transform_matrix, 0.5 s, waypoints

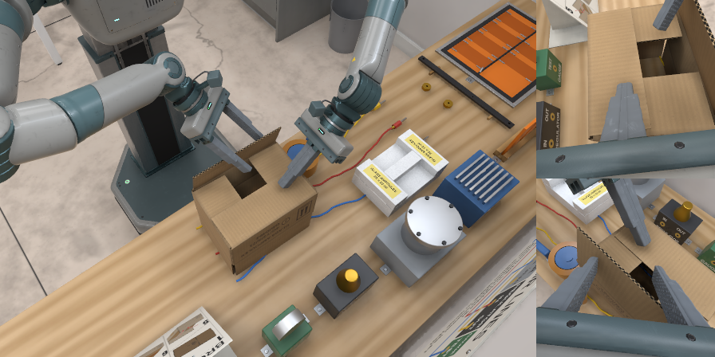R 543 12 254, 55 40 -74, 59 -81 0, 80. L 633 44 206, -2 -69 -72, -100 3 -1, 0. Base. Camera 981 -294 1053, -39 32 -87, 61 79 2
right matrix: 0.595 0.590 0.547 0.543 0.433 -0.808 0.400 0.012 0.677 -0.001 -0.736 0.254; gripper: 0.080
left matrix: -0.027 -0.999 -0.018 0.633 -0.723 0.032 -0.690 0.044 0.690 -0.006 -0.724 0.206; gripper: 0.000
base: 0.000 0.000 0.000

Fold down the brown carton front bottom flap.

right matrix: 0.591 0.587 0.554 0.592 0.433 -0.810 0.396 0.009 0.681 0.006 -0.732 0.219
left matrix: -0.023 -0.999 -0.025 0.631 -0.729 0.034 -0.684 0.045 0.684 0.002 -0.729 0.201
